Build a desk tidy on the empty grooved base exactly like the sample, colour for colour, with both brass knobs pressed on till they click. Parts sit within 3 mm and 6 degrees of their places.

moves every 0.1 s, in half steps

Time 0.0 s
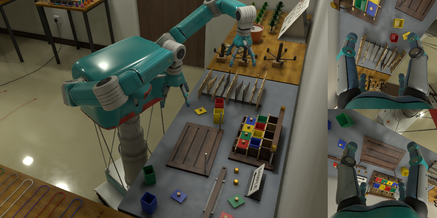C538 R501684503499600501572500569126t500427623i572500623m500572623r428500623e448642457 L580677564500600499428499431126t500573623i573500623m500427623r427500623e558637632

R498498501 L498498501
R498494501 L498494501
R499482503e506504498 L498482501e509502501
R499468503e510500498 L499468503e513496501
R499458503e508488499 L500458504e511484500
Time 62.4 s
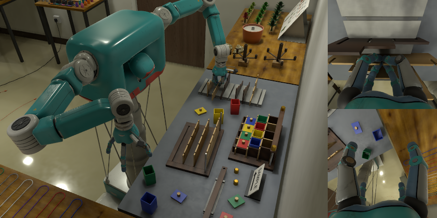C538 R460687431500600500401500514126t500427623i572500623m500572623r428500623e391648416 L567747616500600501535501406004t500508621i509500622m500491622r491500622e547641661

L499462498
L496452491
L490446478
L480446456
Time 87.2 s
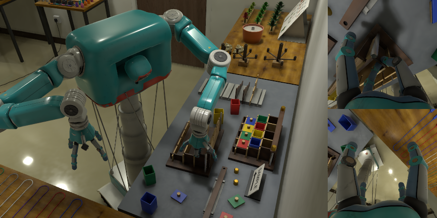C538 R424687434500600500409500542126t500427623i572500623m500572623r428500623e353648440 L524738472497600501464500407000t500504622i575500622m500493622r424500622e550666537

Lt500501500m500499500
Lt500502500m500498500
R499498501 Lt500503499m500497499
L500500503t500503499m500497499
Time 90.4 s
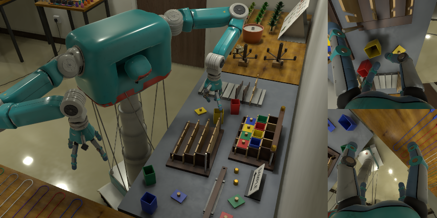C538 R424687434500600500409500542126t500427623i572500623m500572623r428500623e353648440 L549723551499600500403500475019t500516623i595500609m500484623r405500610e580641610

L534504612500540500500
L533506615501540501500
L531506615501538501500
L523506616500540500500
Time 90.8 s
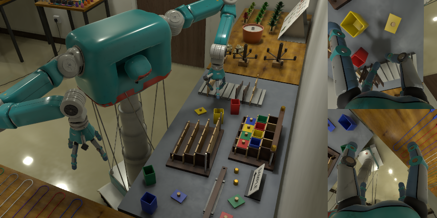C538 R424687434500600500409500542126t500427623i572500623m500572623r428500623e353648440 L556725576499600501400499504019t500516623i595500609m500484623r405500610e571630634

L513506617500540500500
L502506616499538501500
L493508606499534501500
L485508591500530500500
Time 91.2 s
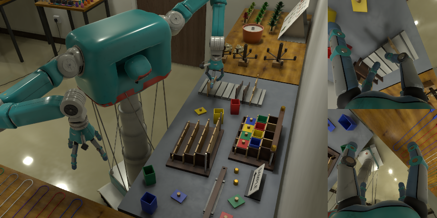C538 R424687434500600500409500542126t500427623i572500623m500572623r428500623e353648440 L557727601499600500405499532019t500516623i595500609m500484623r405500610e557618647

L485508567501522501500
L488504540501512501500
L495502521
L498498507500502500500
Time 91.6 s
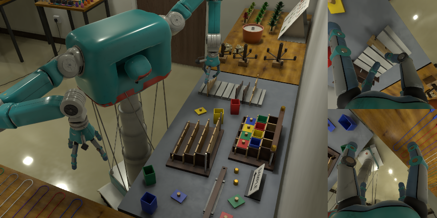C538 R424687434500600500409500542126t500427623i572500623m500572623r428500623e353648440 L554728611499600500409499542019t500516623i595500609m500484623r405500610e553613649

hold
hold
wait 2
L500500500
hold
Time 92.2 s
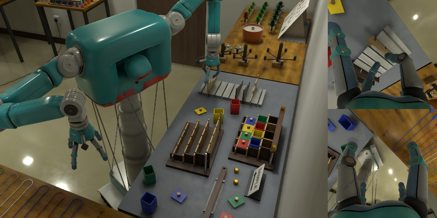C538 R424687434500600500409500542126t500427623i572500623m500572623r428500623e353648440 L554728611499600500409499543019t500516623i595500609m500484623r405500610e553613649

hold
L500498500
hold
hold
L499506501500498497500
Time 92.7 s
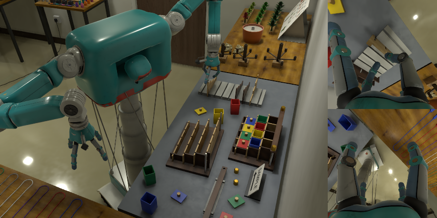C538 R424687434500600500409500542126t500427623i572500623m500572623r428500623e353648440 L555729611499600500409499542019t500516623i595500609m500484623r405500610e553614649

L497516503499498496500
L497528503
L497536503499500496500
L498534504
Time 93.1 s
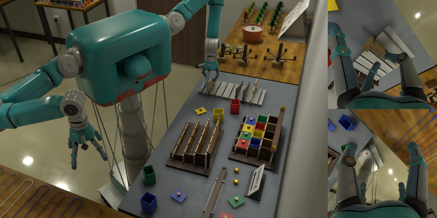C538 R424687434500600500409500542126t500427623i572500623m500572623r428500623e353648440 L554736611502600499409502542019t500516623i595500609m500484623r405500610e557618647

L499528501499498499500
L499520501
L500510500
L500504500
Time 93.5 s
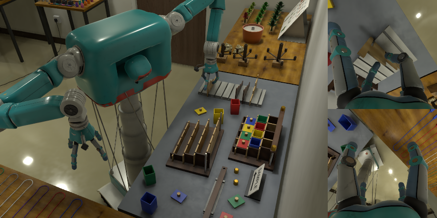C538 R424687434500600500409500542126t500427623i572500623m500572623r428500623e353648440 L554740611502600499409502541019t500516623i595500609m500484623r405500610e560623646

hold
hold
Lt500496500i501500499m500503500r498500498
Lt500495500m500504500
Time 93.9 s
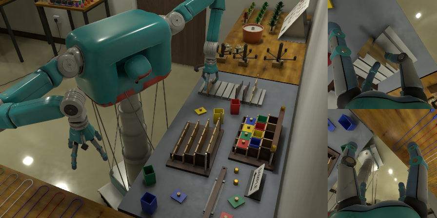C538 R424687434500600500409500542126t500427623i572500623m500572623r428500623e353648440 L554740611502600499409502541018t500516623i595500610m500484623r405500610e560623646

Lt500495500
Lt500495500m500504500
Lt500495500m500504500
Lt500495500m500504500
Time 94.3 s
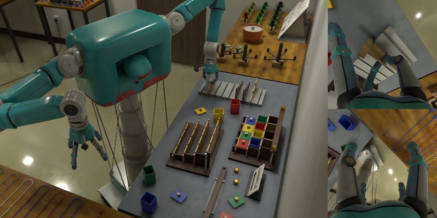C538 R424687434500600500409500542126t500427623i572500623m500572623r428500623e353648440 L554740611502600499409502541007t500509623i595500610m500489623r405500610e560623646

Lt500495500m500505500
Lt500495500m500505500
Lt500494496i501500499m500509495r499500499
Lt500483487i499500501m500526480r501500501
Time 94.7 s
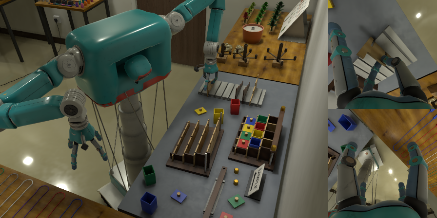C538 R424687434500600500409500542126t500427623i572500623m500572623r428500623e353648440 L554740611502600499409502541001t500506624i595500610m500491624r406500610e560623646

Lt500474476i496500503m500537463r503500503
Lt500472474i494500505m500537460r505500504
Lt500472475i494500505m500537461r506500505
Lt500473476i495500504r506500504
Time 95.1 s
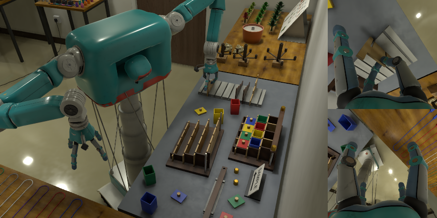C538 R424687434500600500409500542126t500427623i572500623m500572623r428500623e353648440 L554740611502600499409502541000t500504622i590500614m500493622r410500614e560623646

Li496500503r505500504
Li497500502
hold
hold
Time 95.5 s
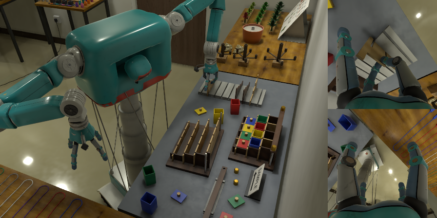C538 R424687434500600500409500542126t500427623i572500623m500572623r428500623e353648440 L554740611502600499409502541000t500504622i585500617m500493622r415500618e560623646

R500492500e500488500 Li498500501
R500482500e499474501 Le509500495
R500472500e497464503 L500500503i497500502e516500491
R499468501e497458503 Li497500502e519500488
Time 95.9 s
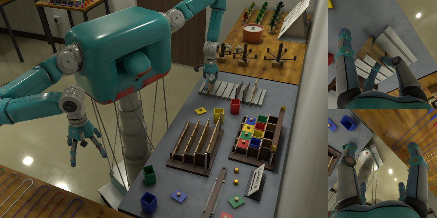C538 R424682434500600500409500543126t500427623i572500623m500572623r428500623e353643440 L554740612502600499409502541000t500504622i583500619m500493622r415500618e562623645

R499468501e499460501 Le518498487
R499470501e499464501 L500496500t500473477i499500500e513498488
R500474500e499470501 Le510498491
R500482500e500480500
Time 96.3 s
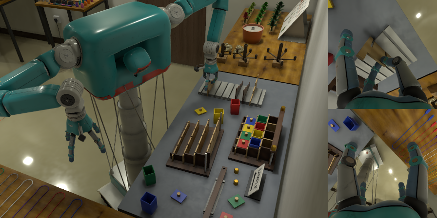C538 R424677434500600500409500543126t500427623i572500623m500572623r428500623e353635440 L554740612502600499409502541000t500504622i581500619m500493622r415500618e565622643

Re500490500 Li497500501
hold
L499496499i496500502
Li496500502
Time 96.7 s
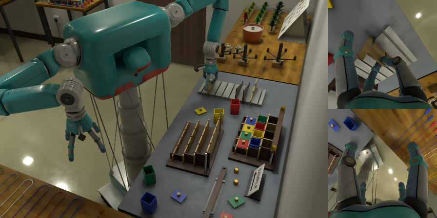C538 R424677434500600500409500543126t500427623i572500623m500572623r428500623e353634440 L554740611502600499409502541000t500504622i578500621m500493622r415500618e565622642

hold
L500496500
L500490500
L500480500
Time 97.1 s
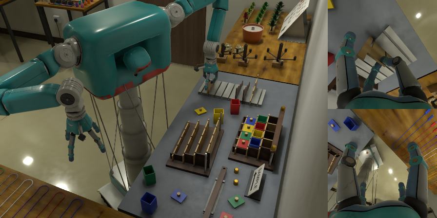C538 R424677434500600500409500543126t500427623i572500623m500572623r428500623e353634440 L554739611502600499409502541000t500504622i576500622m500493622r415500618e565621643

L500466500
L503456495500498500500
L511448479500494500500
L521446457500486500500
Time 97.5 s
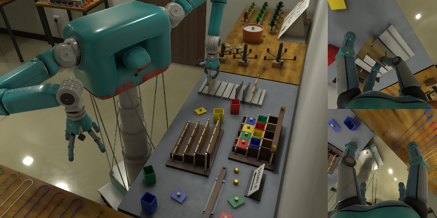C538 R424677434500600500409500543126t500427623i572500623m500572623r428500623e353634440 L556729608502600499407502538000t500504622i575500622m500493622r415500618e561614645

L529448431500478500500
L532452410500470500500
L527456395500464500500m500538460
L517460388500462500500
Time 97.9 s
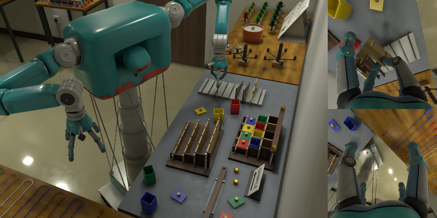C538 R424677434500600500409500542126t500427623i572500623m500572623r428500623e353634440 L562719588502600500401502515000t500504622i575500622m500493622r415500618e564615642

L506462384500460500500
L494460382500458500500
L481462386500458500500e547526412
L469462388500458500500
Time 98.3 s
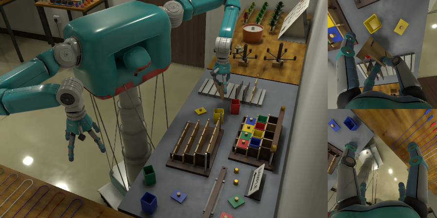C538 R424677434500600500409500543126t500427623i572500623m500572623r428500623e353633440 L559711562501600501401502484000t500504622i575500622m500493622r415500618e575622626

L462462389500456500500
L458466390500456500500
L454474388500456500500
L454482388500456500500
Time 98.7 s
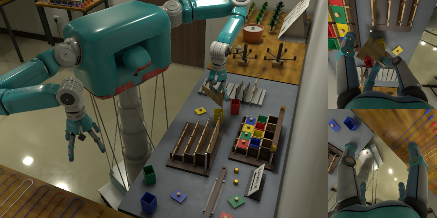C538 R424677434500600500409500543126t500427623i572500623m500572623r428500623e353633440 L550705538501600502412501453000t500504622i575500622m500493622r415500618e581628601

L452492387500456500500e497524371
L452502387499456501500
L452508387499456501500
L452508387500456500500
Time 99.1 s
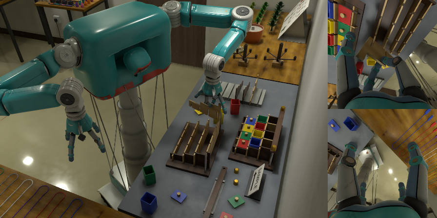C538 R424677434500600500409500543126t500427623i572500623m500572623r428500623e353634440 L540706513499600502432501426000t500504622i575500622m500493622r415500618e579634574

L454510388500456500500
L455510393497458500500
L458512403497462500500
L467512425497470500500
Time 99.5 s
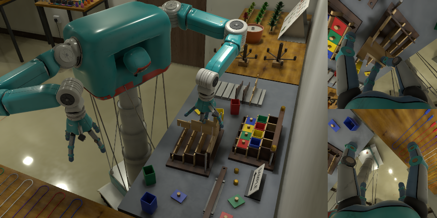C538 R424677434500600500409500543126t500427623i572500623m500572623r428500623e353634440 L531709490499600502457501410000t500504622i575500622m500493622r415500618e569640553

L477508451499480499500
L489504475499490499500
L496500493499496501500
hold
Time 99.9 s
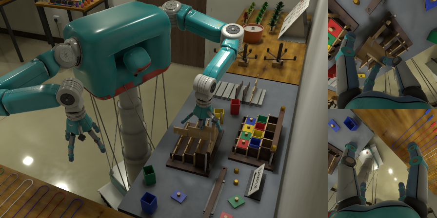C538 R424677434500600500409500542126t500427623i572500623m500572623r428500623e353634440 L529710485498600501464500407000t500504622i575500622m500493622r415500618e564642547

hold
hold
hold
L499498501t500474478m500538459
hold
L499496501
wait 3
L499500501501500499500
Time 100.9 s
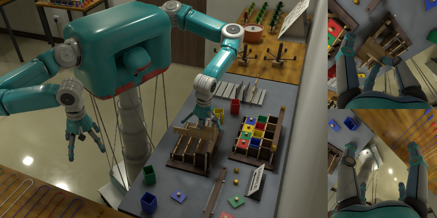C538 R424677434500600500409500543126t500427623i572500623m500572623r428500623e353634440 L529710485498600501464500407000t500504622i575500622m500493622r415500618e564642547

L500504500
L499512499503500500500
L497522500
L499532501503502500500
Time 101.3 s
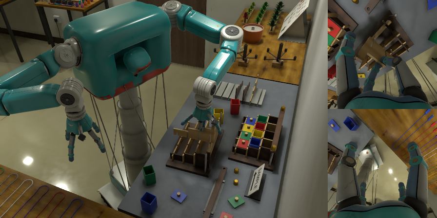C538 R424677434500600500409500543126t500427623i572500623m500572623r428500623e353634440 L529713485498600503464502407000t500504622i575500622m500493622r415500618e563644546

L500536500
L500536500
L499534501
L499526501
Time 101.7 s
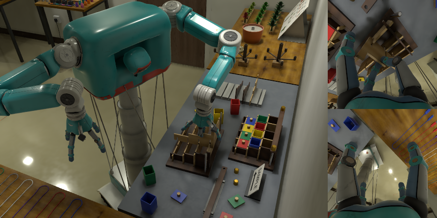C538 R424677434500600500409500543126t500427623i572500623m500572623r428500623e353634440 L529722485498600504463503407000t500504622i575500622m500493622r415500618e561648545

L499516501
L499506501
hold
hold
hold
